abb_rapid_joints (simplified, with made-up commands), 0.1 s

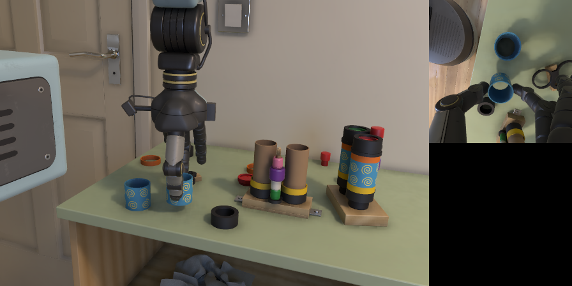R joints -2 44 4 121 -10 16 -8, 600 51 843, 0 0 -100, 93 37 0, 45, tips 0 -35 176, 30 114 165, 0 33 178, -30 114 165. Torso joints 582. Camera -14 -318 1144, 86 42 -30, 44 -90 3
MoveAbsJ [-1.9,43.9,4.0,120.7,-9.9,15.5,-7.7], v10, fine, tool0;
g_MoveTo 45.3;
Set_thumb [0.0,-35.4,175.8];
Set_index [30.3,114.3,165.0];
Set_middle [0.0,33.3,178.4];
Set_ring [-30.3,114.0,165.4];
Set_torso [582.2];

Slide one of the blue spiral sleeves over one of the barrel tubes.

MoveAbsJ [0.1,39.7,5.3,120.9,-9.7,19.6,-8.9], v300, fine, tool0;
g_MoveTo 30.4;
Set_thumb [0.0,-31.3,174.7];
Set_index [30.3,107.3,170.0];
Set_middle [0.0,27.0,176.9];
Set_ring [-30.3,107.1,169.9];
